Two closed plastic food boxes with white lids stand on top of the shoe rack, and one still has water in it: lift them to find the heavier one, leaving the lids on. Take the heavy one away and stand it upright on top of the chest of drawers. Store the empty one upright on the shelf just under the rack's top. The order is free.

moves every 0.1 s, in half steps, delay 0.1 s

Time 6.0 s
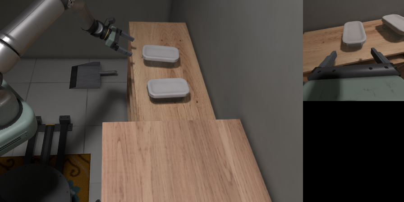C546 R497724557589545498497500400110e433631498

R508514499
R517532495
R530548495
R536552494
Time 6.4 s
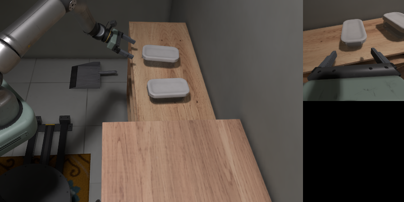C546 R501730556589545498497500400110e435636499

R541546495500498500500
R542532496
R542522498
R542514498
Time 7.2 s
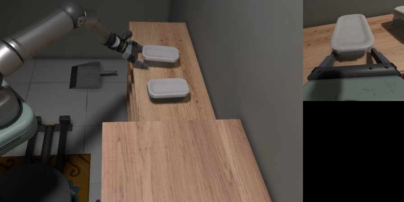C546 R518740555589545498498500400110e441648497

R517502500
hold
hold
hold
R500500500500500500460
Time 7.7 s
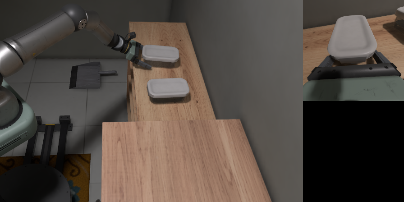C546 R522740555589545498498500400110e443651496

R500500500500500500460
R500500500500500500460
R500500500500500500490
R500494500500500500490
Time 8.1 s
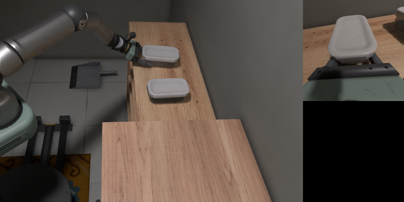C546 R522740555589545498498500400082e443651496

R500482500500500500490e507486495
R500470500
R500462500
R498462501
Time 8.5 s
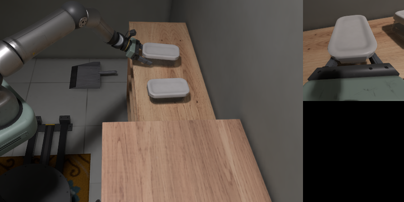C546 R521736555589546499498500400082e443648496

R500470500
R502482499
R500492500
hold
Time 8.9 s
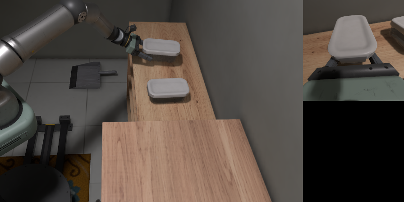C546 R522730555589546498498500400082e443642495

hold
hold
R480498493
R456498485499498498500
R432496480
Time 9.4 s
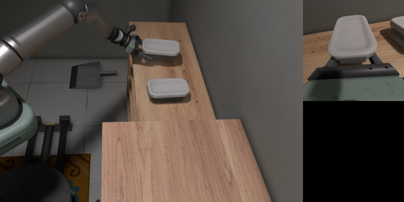C546 R520730554589546498498500400082e443641495

R414496472500498500500e475450501
R401494468500496500500e472448500
R399494467500496500500e467452502
R395496468500496500500e462458506
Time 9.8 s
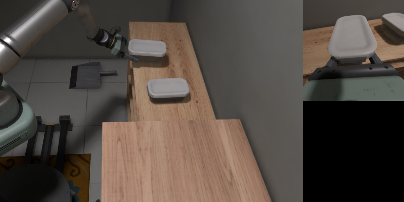C546 R499729548589545502502500400082e435627496

R395496464498496501500e462464506
R400500458498496501500e464468506
R403504450500496500500e465474505
R413508438499496498500e470482505
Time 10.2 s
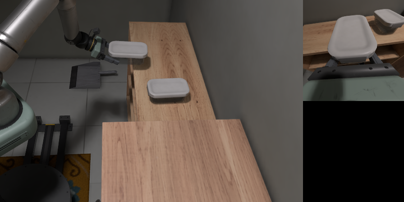C546 R479729540589546504505500400082e429621497

R428516425499496498500
R451526414500496500500
R470538407500496500500
R483558414
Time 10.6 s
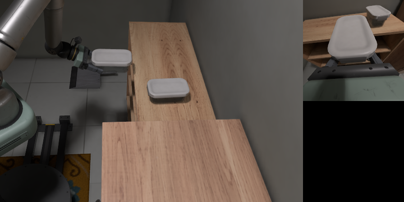C546 R463732525589545508509500400082e423619498

R492576430498498501500e515570522
R497594454e516592524
R502602473e510602524
R503606490e504606520
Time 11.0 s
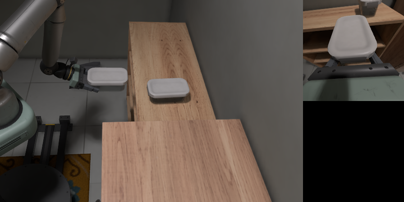C546 R460749509588546509511500401082e426633502

R504606499e501610513
R504604500e499602509
R504592500e496594501
R503570501502498499500
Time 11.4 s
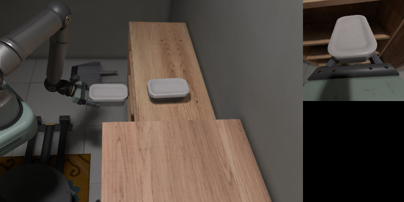C546 R461775508589545509510500401082e426662506

R502548499
R500522500
R500506500
hold
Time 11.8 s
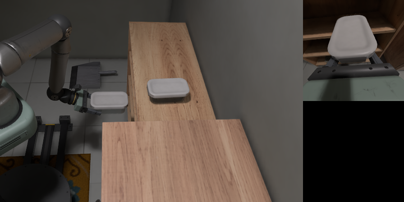C546 R462784508589545510511500401082e425668505

hold
hold
hold
R520502503
R545506506
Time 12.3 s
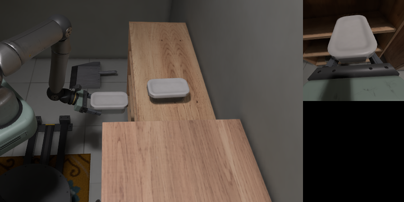C546 R462784508589545510511500401082e425668505

R568508508
R584510510
R588510510e543506479
R588506510
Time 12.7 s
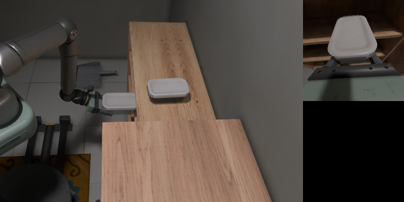C546 R481787510589545510511500401082e433670501

R588504510
R586502511
R587504509
R588504510
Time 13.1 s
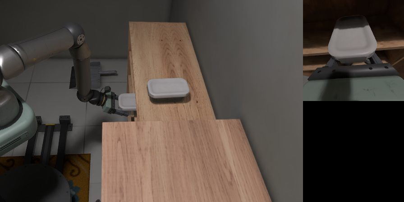C546 R498787512589545510511500401082e439671498

R585504509
R581504509e532518472
R565502507
R543502505
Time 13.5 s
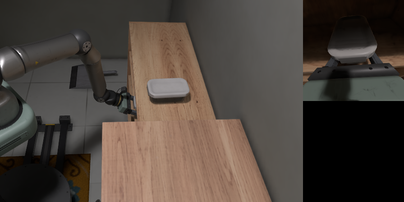C546 R517788514589545510511500401082e446674492

R521500505
hold
hold
hold
hold
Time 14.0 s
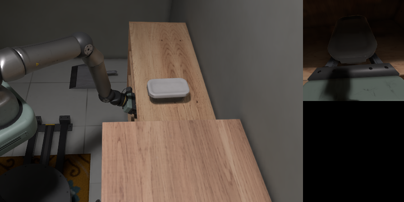C546 R521789515589545510511500401082e448676490

R500504500
R500510500
R499512498
R499512498
R500510500
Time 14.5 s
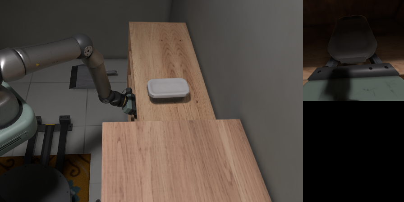C546 R521791514589545510511500401082e448678490

R501510502
R500510500
R500500500500500500500
hold
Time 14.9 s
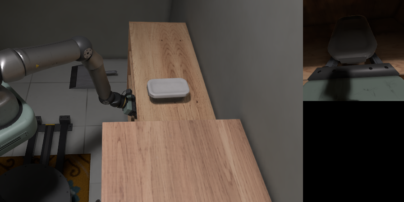C546 R521792515589544510511500401082e447680490

hold
hold
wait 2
R500500500500500500528
R498500501
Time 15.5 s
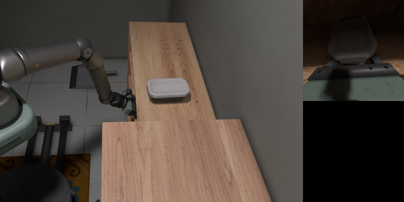C546 R521792515589545510511500401082e447680490

hold
hold
hold
R488498498
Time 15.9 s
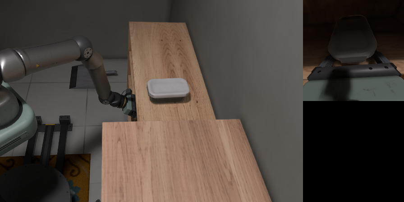C546 R521792515589545510511500401110e447680490

R468496495
R439494494
R415490491
R405480488
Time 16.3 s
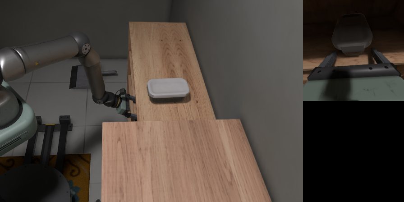C546 R508791513589545510511500401110e443676494

R404468486498500501500e471456529
R426444486e484432519
R457416489501500502500
R481400490501498502500
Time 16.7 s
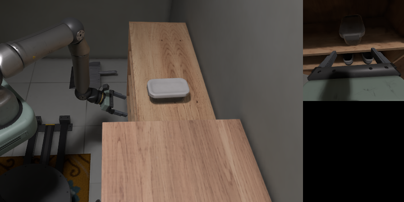C546 R493781511588546510512500401110e439666499

R490394491
R496392489499500503500
R496392491499498503500
R501394487e497392471
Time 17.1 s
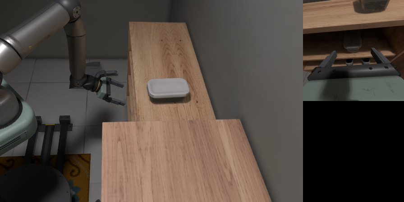C546 R490757508587548512513500401110e438642498

R505396481500498500500
R519404467499498503500
R534416450499498503500
R549436440
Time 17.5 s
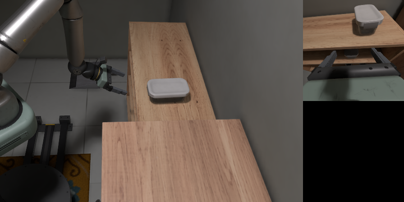C546 R494733501586549514516500401110e438614487

R556456435501498502500
R551474443
R535486458
R519494477
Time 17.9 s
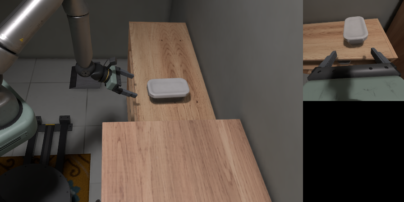C546 R504726489586550515517500401110e442607479

R509498490
R502500499
hold
hold
R505510502
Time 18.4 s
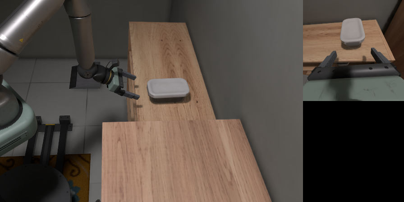C546 R505726487586550514516500401110e444607477

R512524504
R524536506
R535546508
R542544507
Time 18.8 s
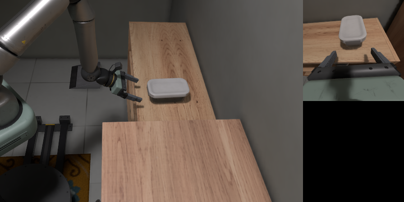C546 R511733489586550514516500401110e448614479

R540534508
R540522508
R542516507
R543510507
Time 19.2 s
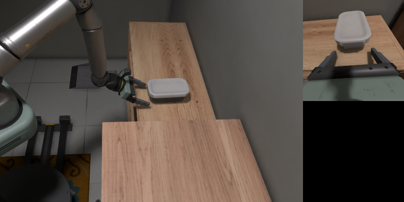C546 R519739490586550514516500401110e452620479

R542508507
R537506507
R532504505
R521502505
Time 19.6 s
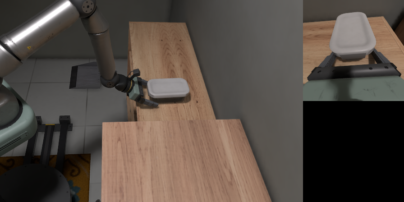C546 R528740492586550514516500401110e456624477

hold
R500500500
hold
R500500500498500501460
R500500500498500501460
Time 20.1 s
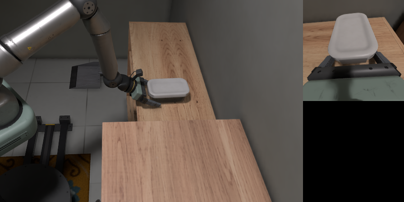C546 R529741492586550514516500401110e456624477

R500500500500500500460
R500500500500500500490
R500500500500500500490
R500492500500500500490
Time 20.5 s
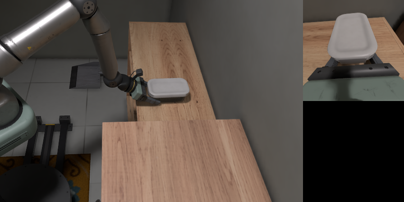C546 R529741492585550514517500401083e456624477

R500482500
R500468500
R500458500
R500460500501500497500
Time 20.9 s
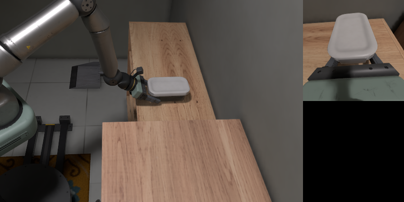C546 R529737492585551514517500401083e455621477

R500470500
R500482500
hold
hold
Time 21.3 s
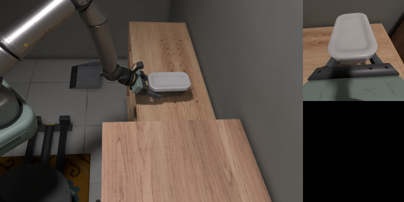C546 R529731492585550514516500401083e453615475

R500496500
R501478497
R502456495
R502428488
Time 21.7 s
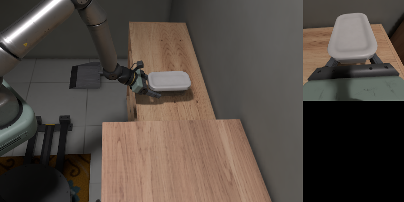C546 R529727492585550514517500401083e451611473

R505408485501502497500
R507396480501506497500
R511396479499510498500
R516394474499514498500
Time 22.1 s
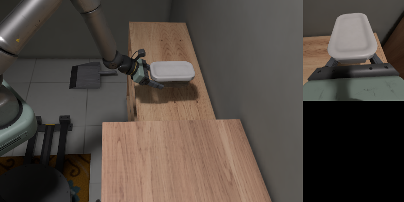C546 R530710488586550513515500401083e445598468

R518396469501518497500
R520402458501524497500
R518412443499528498500
R510430423499532498500e458470491
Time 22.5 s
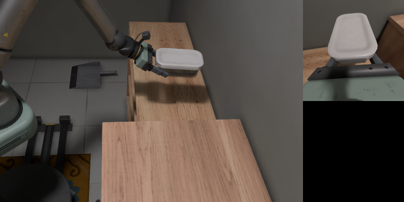C546 R534688481587550500500500400083e433585462

R500448403501534497500e470476488
R492466393499532498500
R488480387499532498500
R485490386500532500500
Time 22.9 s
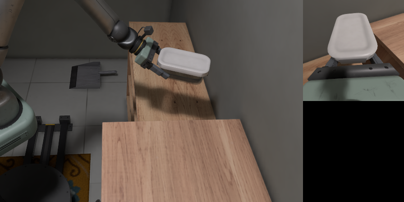C546 R534676461584550479476500403083e426579459

R481496387500530500500
R480498390499528498500
R478502388499528498500
R478504388499528498500
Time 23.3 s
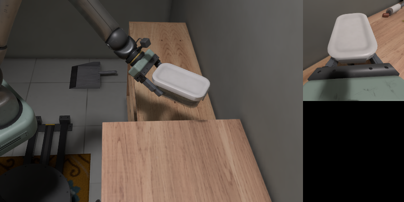C546 R530674436577550461454501411083e426577454

R478504390497528499500
R476504391498528501500
R477508393500526500500
R481516402499522498500
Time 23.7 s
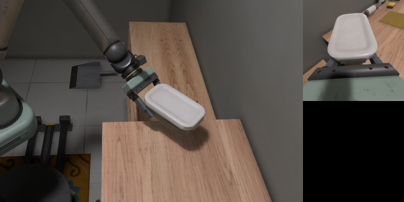C546 R524676408565550443434500425083e430577448

R484526416499518498500
R488536432497512499500
R491542445497508499500
R495540465
